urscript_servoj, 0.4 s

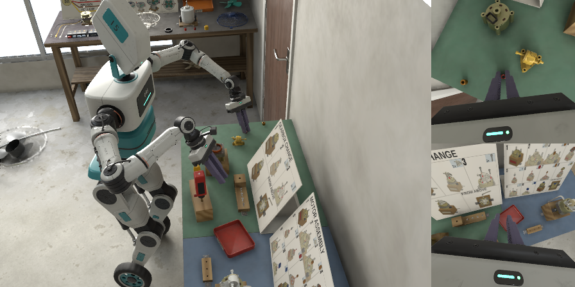R joints 91 64 -74 116 -110 89 59, 526 -314 278, 51 -8 -85, -16 -99 0, 20. L joints 71 65 -94 90 -88 45 -24, 530 321 20, 31 -31 -90, -71 -70 0, 13. Torso joints 348. Base. Camera 777 -1525 1456, -17 76 -63, 98 18 -4
servoj([1.5842, 1.1191, -1.2932, 2.0250, -1.9139, 1.5510, 1.0214]) # right
rq_move(215) # right
servoj([1.2397, 1.1274, -1.6384, 1.5727, -1.5301, 0.7779, -0.4191]) # left
rq_move(229) # left
set_torso([0.348])
set_base([0.000, 0.000, 0.0000])

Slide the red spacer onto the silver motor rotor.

servoj([1.3379, 1.1820, -1.5923, 1.7131, -1.5618, 0.9076, -0.3018]) # left
rq_move(238) # left
set_base([0.000, 0.000, 0.0002])
